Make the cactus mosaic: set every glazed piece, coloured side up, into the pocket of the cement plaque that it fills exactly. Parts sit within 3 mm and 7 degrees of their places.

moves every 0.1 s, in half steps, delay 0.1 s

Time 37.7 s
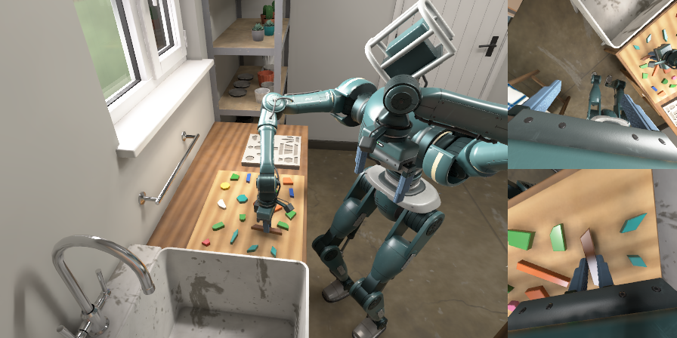C536 R504711449500600500471500404017e511618514 L565612386501600500456501590110e634574364

R499466556500516500500
R500472572500520500500e499464565
R501480582502524499500e501482582
R501490587502526499500e503502592
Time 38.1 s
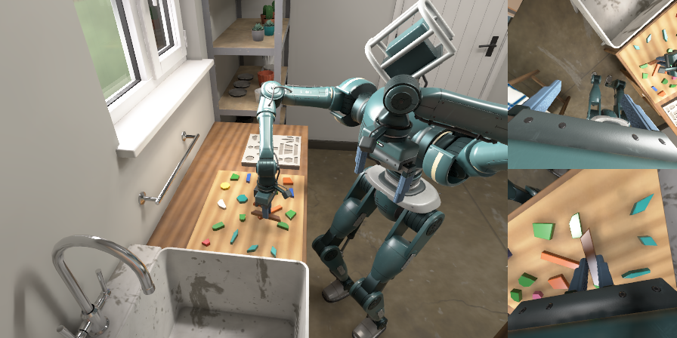C536 R503703461500600500460500408017e510610526 L565612386501600500456500590110e634574364

R502498590500526500500e509514594
R502500590500526500500e516516599
R506500589502526499500e522512594
R509500591502526499500e530520597
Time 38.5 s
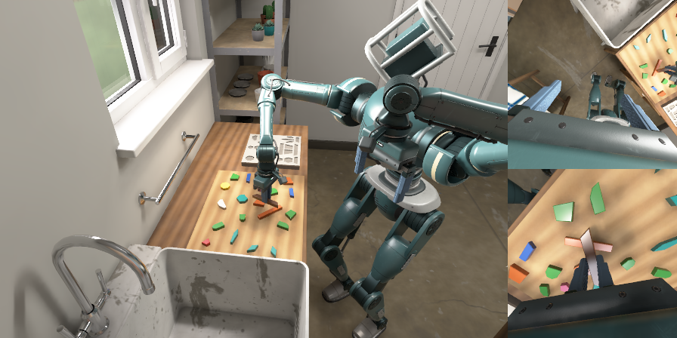C536 R504702480500600500442500418017e512612547 L565612387501600500456500590110e634574364

R511500590500526500500e537522593
R513500594500528500500e545512591
R517500592502528499500e552516592
R520500590502526499500e561526588
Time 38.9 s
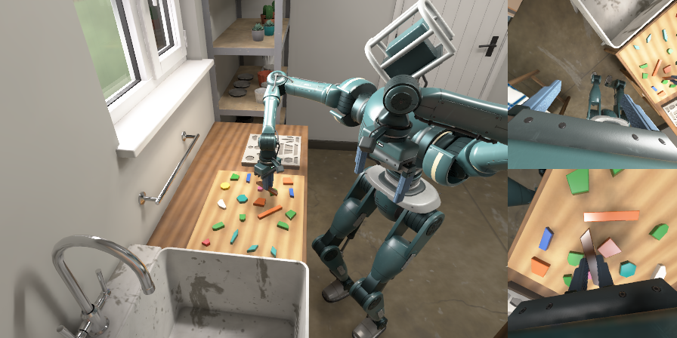C536 R506702500500600500427500432017e520616568 L565612387501600500456500590110e634574364

R524500593502526499500e569522586
R526498594500526500500e582518584
R528498593500526500500
R533502593502526499500
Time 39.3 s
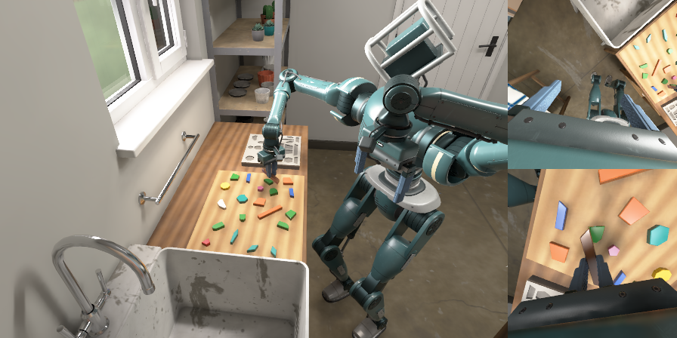C536 R511702521500600500415500448017e536620587 L565612386501600500456500590110e634574364

R536500591502526499500e606522561
R540500594500526500500e619526555
R543500595500528500500e628526546
R545500596502528499500e628522533
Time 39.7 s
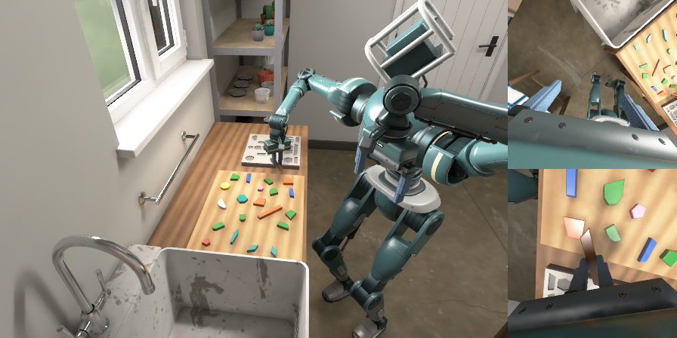C536 R518702541500600499406500466017e559625601 L565612386501600500456500590110e634574364

R546498593502526499500e626516520
R550498596502526499500e625504509
R552500597502526499500e623498500
R552500597503526501500e613496489
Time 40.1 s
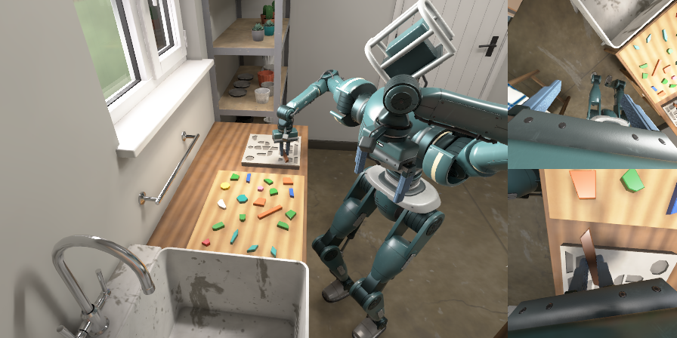C536 R529702562500600499401500485017e587628606 L565612387501600500456500590110e634574364

R553500594502526499500e603496483
R552500586500524500500e582474482
R544500576500522500500e554450487
R535500561502516499500e533448490
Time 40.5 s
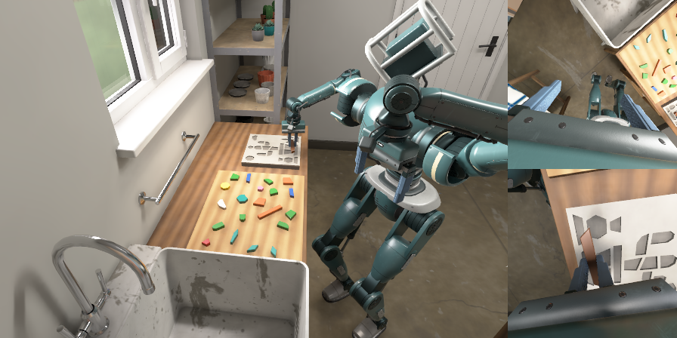C536 R540702582500600500400500505017e610626602 L565612387501600500456501590110e634574364

R526502543502512499500e517460494
R518506531500508500500e509472496
R509508518500504500500e502482499
R504510509e492486502
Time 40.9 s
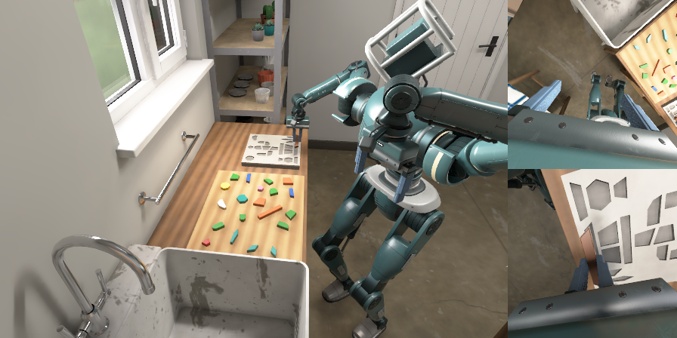C536 R546703592500600500401500514017e614617601 L565612386501600500456501590110e634574364

R501508502500502500500e488480504
R500506500e490484503
R500504500e492486502
Re487482502
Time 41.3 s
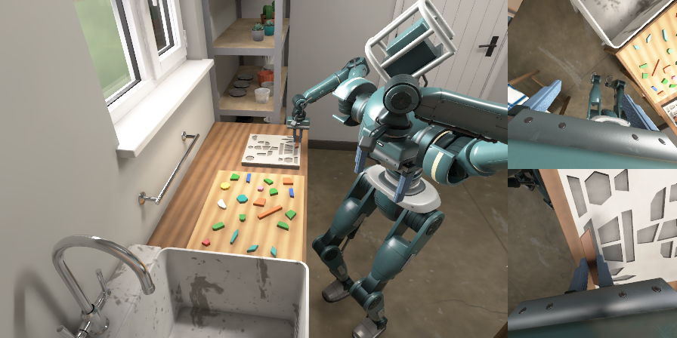C536 R547705594500600500401500516017e612613601 L565612387501600500456501590110e634574364

hold
Re489486501
hold
hold
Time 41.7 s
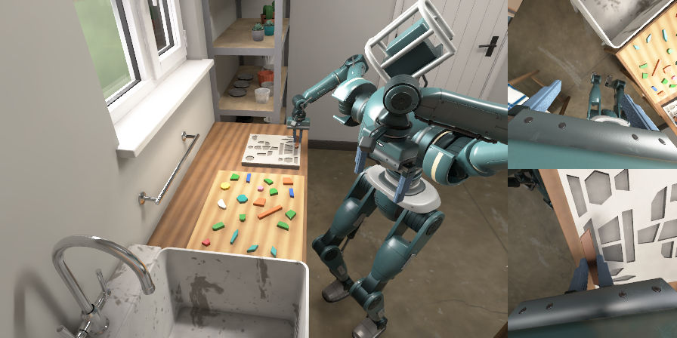C536 R547705594500600500401500516017e610610602 L565612387501600500456501590110e634574364

hold
hold
R502500499
R503500501
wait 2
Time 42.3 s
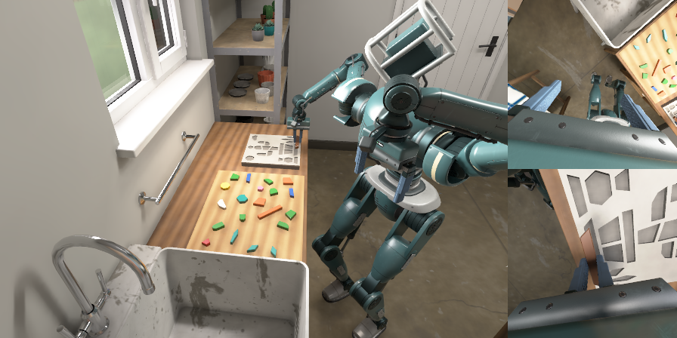C536 R547705594500600500401500516017e610609602 L565612386501600500456501590110e634574364

hold
R496506493500498500500
R492514488
R490530489500498500500
R493540495
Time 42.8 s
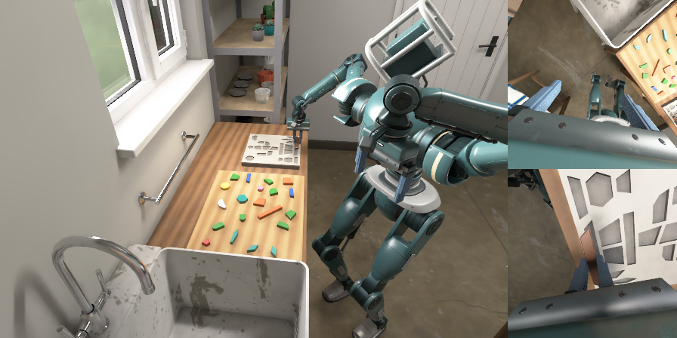C536 R546706592500600500401500515017e609610602 L565612386501600500456501590110e634574364

R496532497500498500500
R499518498
R501510497
R500508500
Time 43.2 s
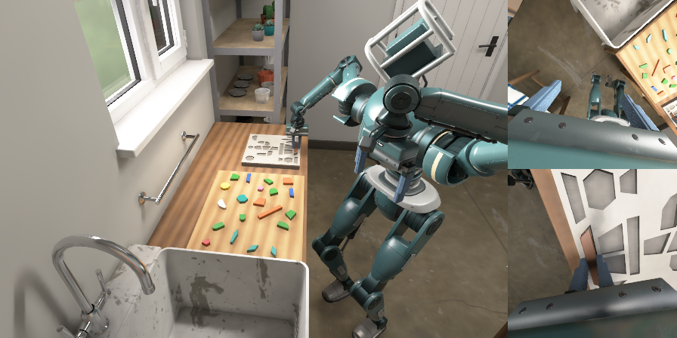C536 R545713592501600500401501514017e604612604 L565612387501600500456501590110e634574364

R501508502
R501508502
hold
hold
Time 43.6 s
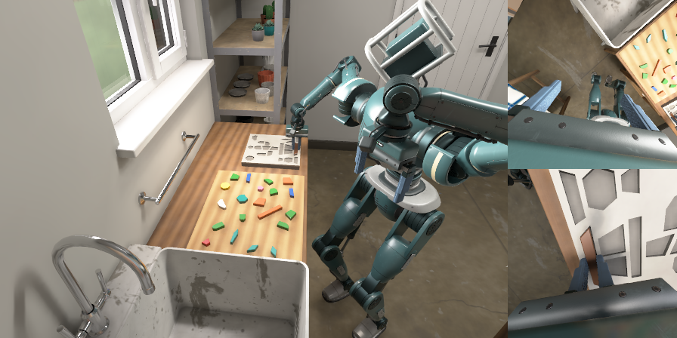C536 R545715591500600500401500514017e603613604 L565612387501600500456501590110e634574364

R500502500
hold
hold
R500502500502500499515
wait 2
R500500500
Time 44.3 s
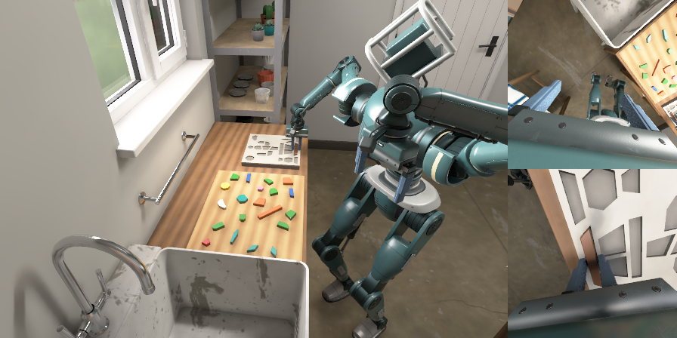C536 R545715591501600500401501514028e603613604 L565612386501600500456501590110e634574364

R500494500
R500482500
R498470496
R494462487e513492496
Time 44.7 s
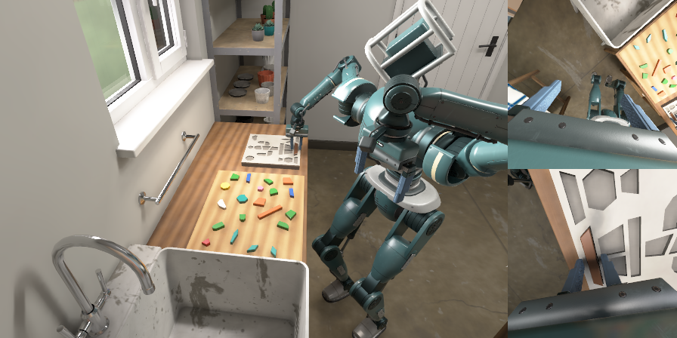C536 R545713591501600500401500514032e604612604 L565612387501600500456501590110e634574364

R484466472
R473482455
R464496435
R454500420e433522513
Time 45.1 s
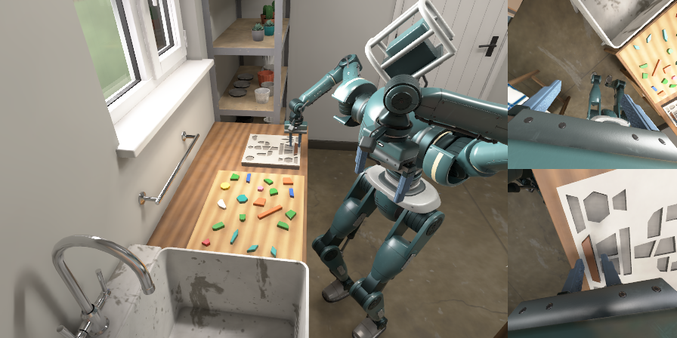C536 R542707586501600500401501514032e603611604 L565612386501600500456501590110e634574364

R448500409e419528511
R446502404e408532508
R448502403
R448500403
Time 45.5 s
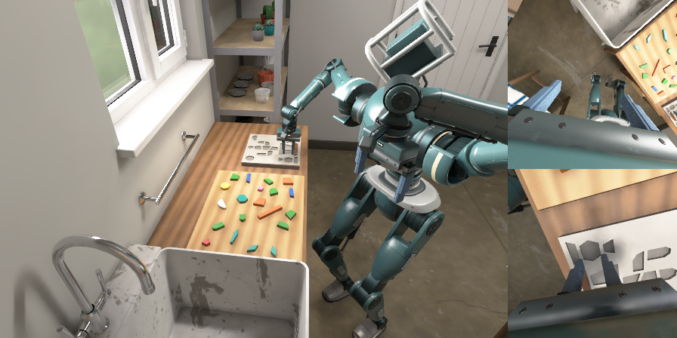C536 R531707567501600500401501514032e585617606 L565612387501600500456501590110e634574364

R449500402
R452502403
R453502405498500501500
R456500406
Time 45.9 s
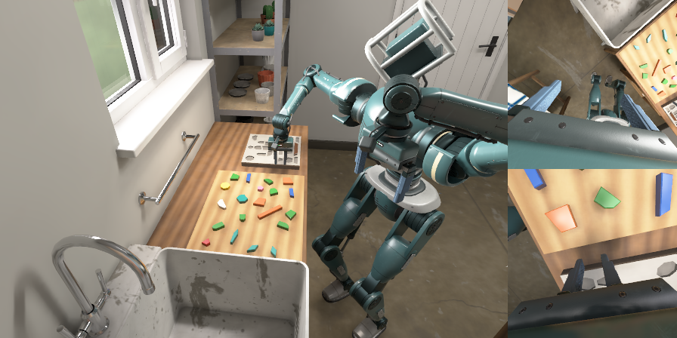C536 R521707545501600501401501514032e560621601 L565612386501600500456501590110e634574364

R460500406
R462500405
R465500408e416504434
R469500410
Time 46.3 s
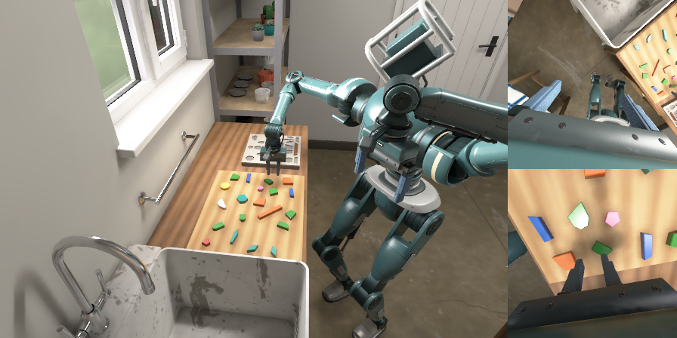C536 R512707525501600500401501514032e539625589 L565612386501600500456501590110e634574364

R471500410
R474500412
R478500415
R482500413
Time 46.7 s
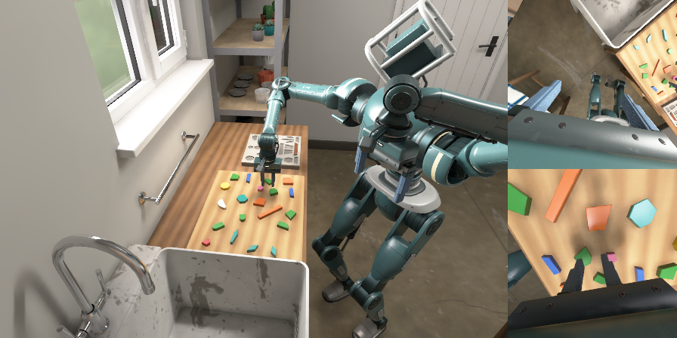C536 R505707505501600500401501514032e523626573 L565612386501600500456501590110e634574364

R486500413
R489500414
R490500418
R494500416
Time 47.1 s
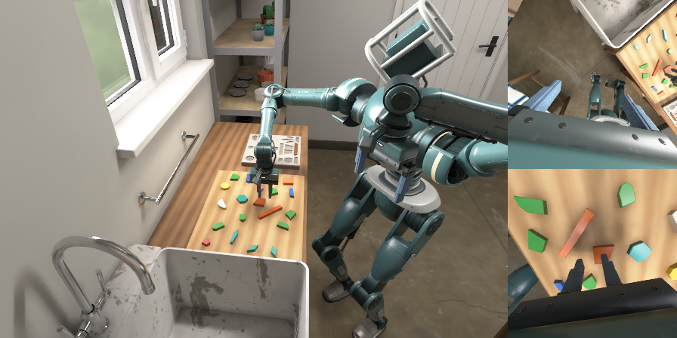C536 R502707486501600500401501514032e515628557 L565612386501600500456501590110e634574364

R497500417
R500502420e486502427
R504500422
R504500422
